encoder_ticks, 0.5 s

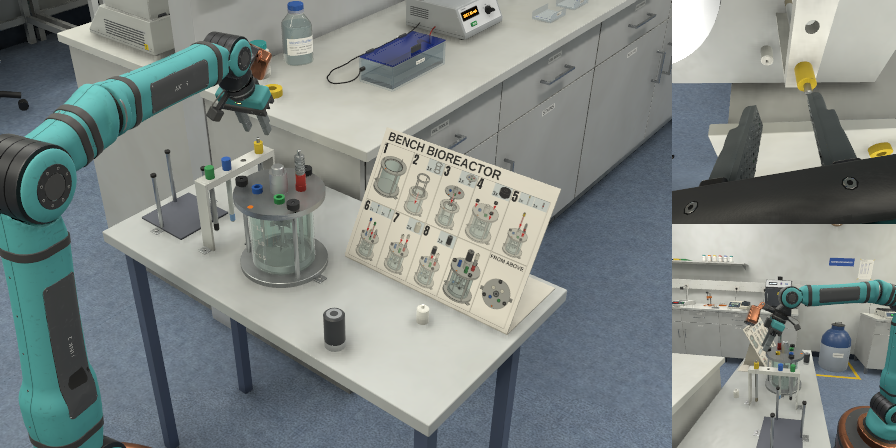R joints -33 0 95 1 59 -2, 641 381 262, 35 24 -91, -57 82 0, 38. Camera -20 -1125 1072, 41 73 -55, 86 -51 -3
1672,2050,3132,2057,2725,2023,38

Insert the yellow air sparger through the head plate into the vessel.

1648,2078,3134,2050,2693,2047,38
